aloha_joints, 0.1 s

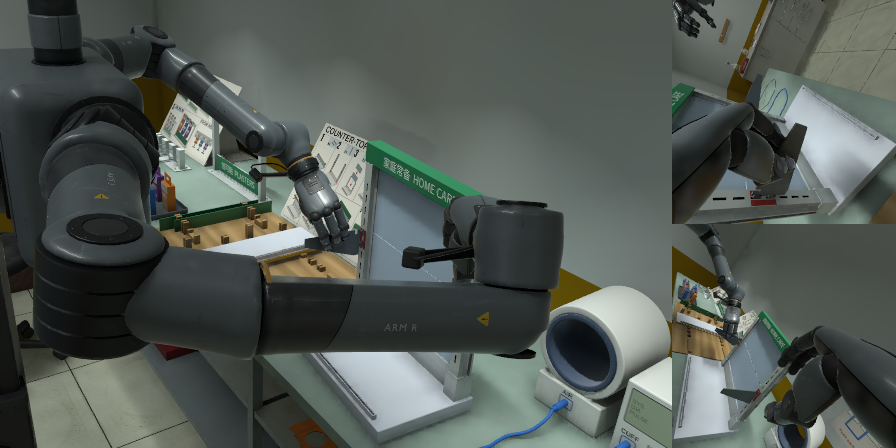R joints -49 83 39 94 -21 69 90, 416 -432 410, 28 41 -87, 48 73 50, 50, tips 17 13 124, 27 80 125, 6 80 125, -16 80 121. L joints 71 68 -87 121 88 -25 -42, 516 49 206, 35 -11 -93, 15 99 -6, 0, tips 18 -41 123, 24 -54 125, 6 -53 125, -13 -52 121. Torso joints 786. Base. Camera -79 -957 764, 47 78 -41, 87 -50 5
[1.232, 1.183, -1.518, 2.113, 1.529, -0.444, -0.736, 0.00, 0.018, -0.041, 0.123, 0.024, -0.054, 0.125, 0.006, -0.053, 0.125, -0.013, -0.052, 0.121, -0.860, 1.454, 0.674, 1.636, -0.373, 1.209, 1.570, 0.52, 0.017, 0.013, 0.124, 0.027, 0.080, 0.125, 0.006, 0.080, 0.125, -0.016, 0.080, 0.121, 0.786, 0.000, 0.000, 0.000]

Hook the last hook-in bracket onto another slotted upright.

[1.233, 1.178, -1.520, 2.114, 1.514, -0.442, -0.722, 0.00, 0.021, -0.070, 0.108, 0.022, -0.032, 0.113, 0.006, -0.044, 0.120, -0.013, -0.049, 0.119, -0.860, 1.453, 0.674, 1.636, -0.374, 1.210, 1.571, 0.52, 0.017, 0.013, 0.124, 0.027, 0.080, 0.124, 0.006, 0.080, 0.125, -0.015, 0.080, 0.121, 0.786, 0.000, 0.000, 0.000]
